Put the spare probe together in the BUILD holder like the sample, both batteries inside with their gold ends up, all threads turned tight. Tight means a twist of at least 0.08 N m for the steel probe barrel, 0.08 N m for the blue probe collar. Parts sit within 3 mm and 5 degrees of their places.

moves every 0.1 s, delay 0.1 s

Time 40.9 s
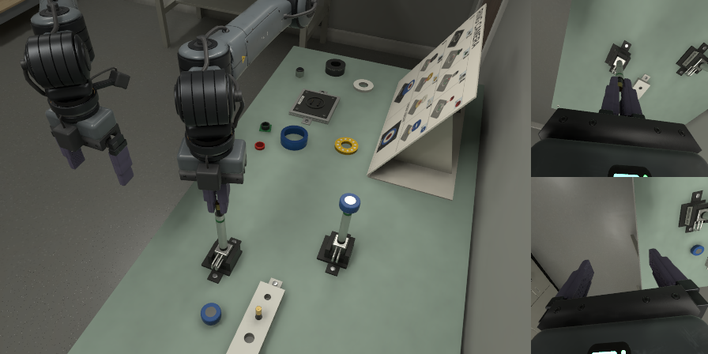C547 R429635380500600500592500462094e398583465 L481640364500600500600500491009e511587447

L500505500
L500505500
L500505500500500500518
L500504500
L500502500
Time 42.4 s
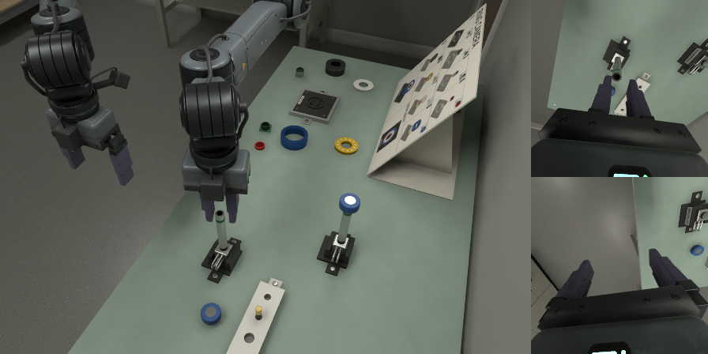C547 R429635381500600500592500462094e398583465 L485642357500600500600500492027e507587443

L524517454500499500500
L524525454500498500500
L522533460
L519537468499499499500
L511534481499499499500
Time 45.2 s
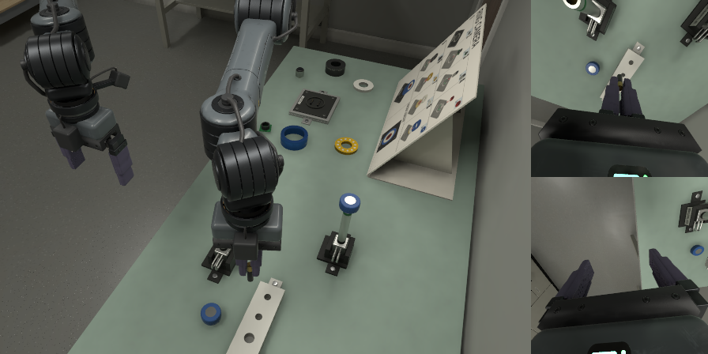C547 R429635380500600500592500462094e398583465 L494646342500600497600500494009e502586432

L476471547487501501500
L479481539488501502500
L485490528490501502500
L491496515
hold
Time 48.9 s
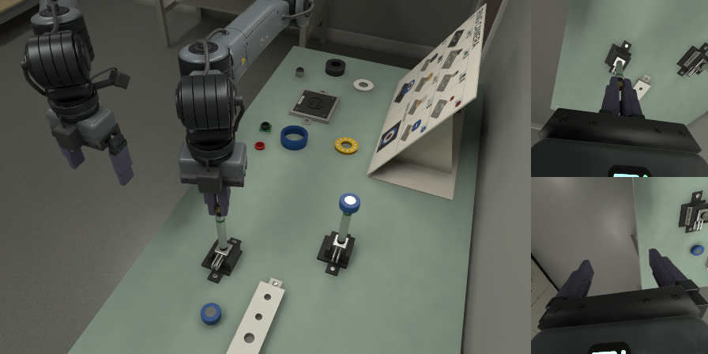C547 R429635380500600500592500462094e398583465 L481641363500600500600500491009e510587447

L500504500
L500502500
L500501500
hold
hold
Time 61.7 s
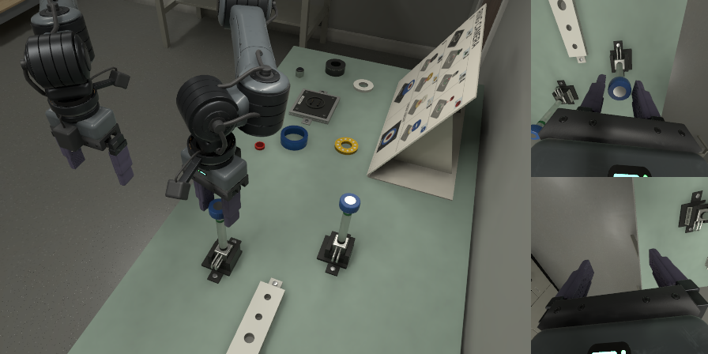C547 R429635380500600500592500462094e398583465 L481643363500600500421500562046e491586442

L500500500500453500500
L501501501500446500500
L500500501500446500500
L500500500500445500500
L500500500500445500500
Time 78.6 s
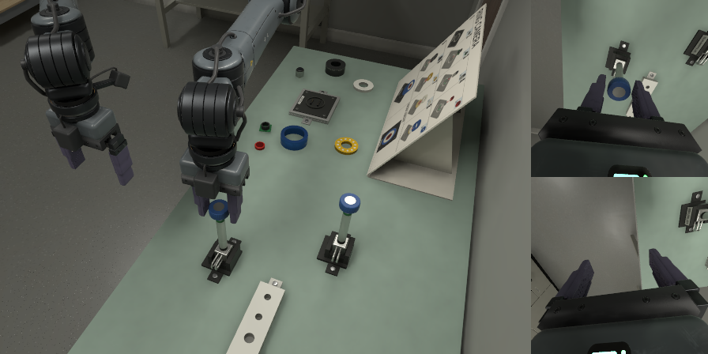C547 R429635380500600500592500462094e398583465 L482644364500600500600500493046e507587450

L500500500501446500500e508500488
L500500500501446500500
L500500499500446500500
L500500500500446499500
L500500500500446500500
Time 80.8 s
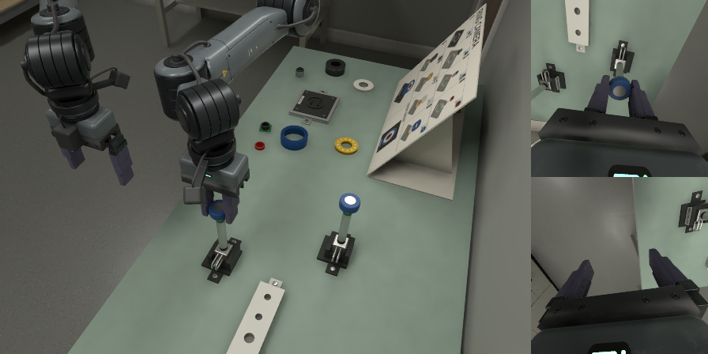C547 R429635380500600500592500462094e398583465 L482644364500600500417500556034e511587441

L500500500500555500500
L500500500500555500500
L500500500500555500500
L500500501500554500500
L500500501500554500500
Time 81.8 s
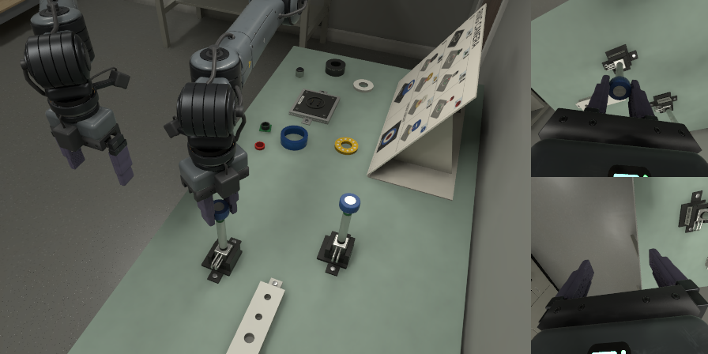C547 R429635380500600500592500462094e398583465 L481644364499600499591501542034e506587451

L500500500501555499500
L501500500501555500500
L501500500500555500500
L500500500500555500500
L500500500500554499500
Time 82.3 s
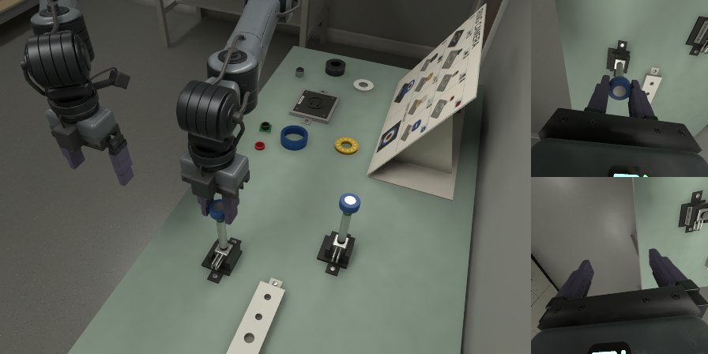C547 R429635380500600500592500462094e398583465 L481644364499600500586501450034e503587451

L500500500500554499500
L501500500500555500500
L501500500500555500500
L501500500500554500500
L500500500500554500500
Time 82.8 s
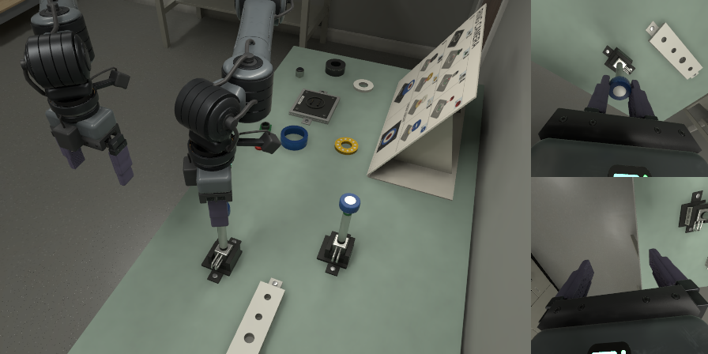C547 R429635380500600500592500462094e398583465 L481644364500600500488500401034e498587448

L500500500500554500500e490499488
L500500500500555500500
L500500500500555500500
L500500500500554500500e495500495
L500500500500555500500e498500500
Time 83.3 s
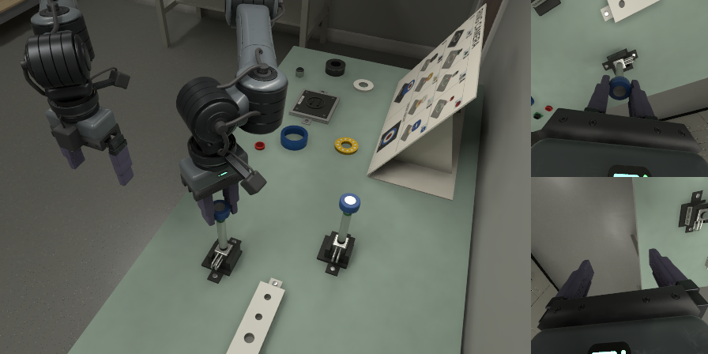C547 R429635380500600500592500462094e398583465 L482644364500600500407500462034e494587443

L500500500500555500500e500500501
L500500500500553500500e499500500
L500500500500542500500
L500500500500529500500e499500499
L500500500500519500500
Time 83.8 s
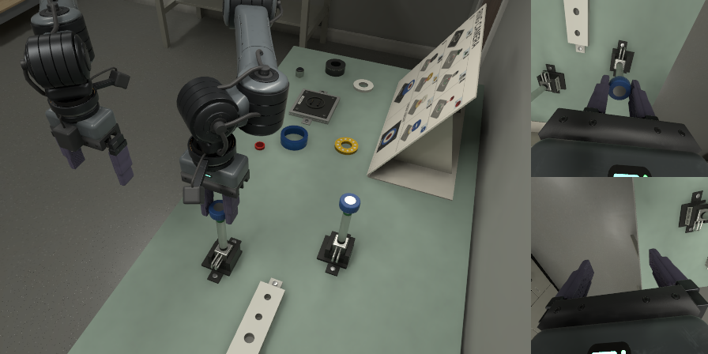C547 R429635380500600500592500462094e398583465 L482644364500600500413500549035e493587443

L500500500500512500500
L500500500500506500500
L500500500500503500500
hold
hold
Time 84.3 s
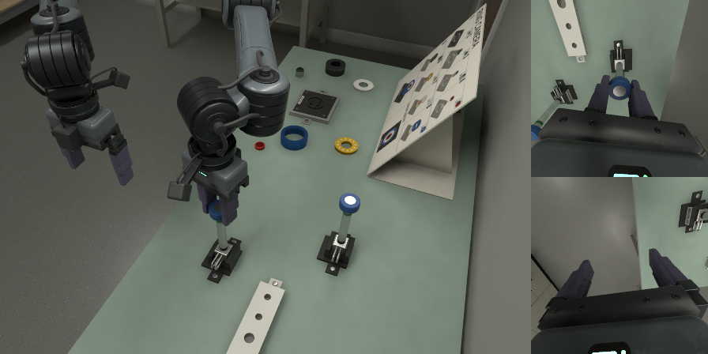C547 R429635380500600500592500462094e398583465 L482644364500600500421500561034e493587443

L500500500500502500522
hold
hold
hold
hold
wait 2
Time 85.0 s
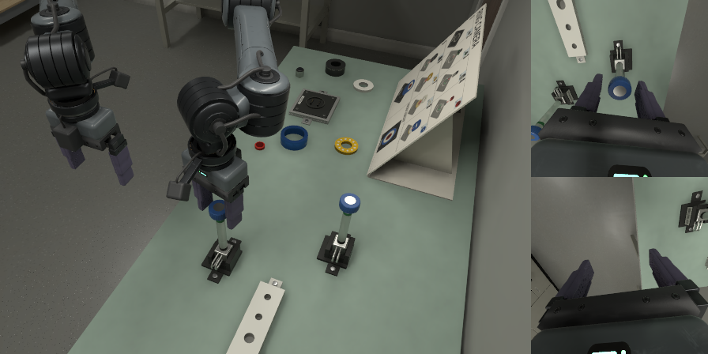C547 R429635380500600500592500462094e398583465 L482644364500600500421500562056e493587443

hold
hold
Le504500505
hold
L500496500500498500500e501500506
L500486499500494500500
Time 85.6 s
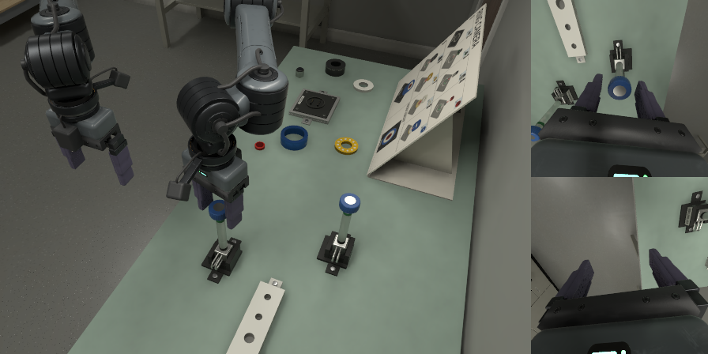C547 R429635381500600500592500462094e398583465 L482644364500600500421500562056e494587444

L498479497500489500500
L494480488500486500500
L491486475500483499500
L486493462500482499500
L484498458500484500500
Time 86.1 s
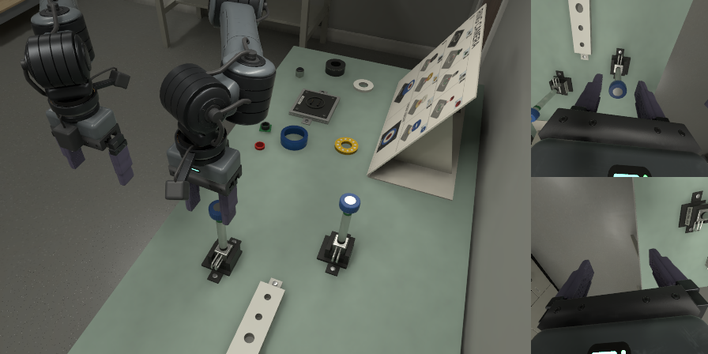C547 R429635381500600500592500462094e398583465 L477635353500600500407500537056e488586436

L486499466500487500500
L491500480500490500500
L496501492
hold
L500500500
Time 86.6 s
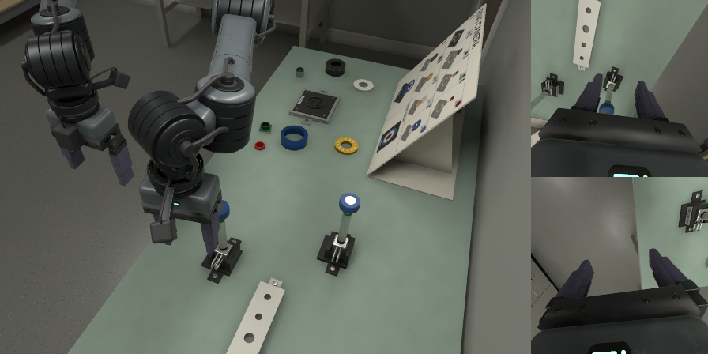C547 R429635380500600500592500462094e398583465 L473635343500600500403500523056e490584426

hold
hold
hold
L499500500
hold
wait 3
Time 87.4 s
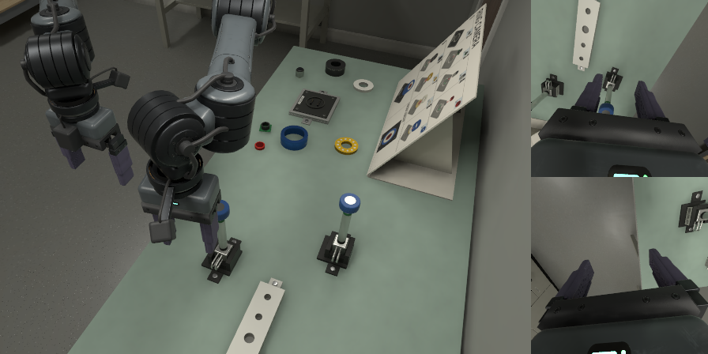C547 R429635380500600500592500462094e398583465 L473635343500600500403500523056e490584426

hold
hold
hold
hold
hold
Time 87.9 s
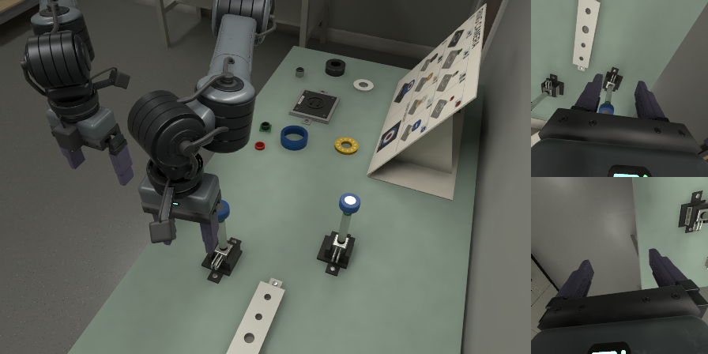C547 R429635380500600500592500462094e398583465 L473635343500600500403500523056e490584426

done
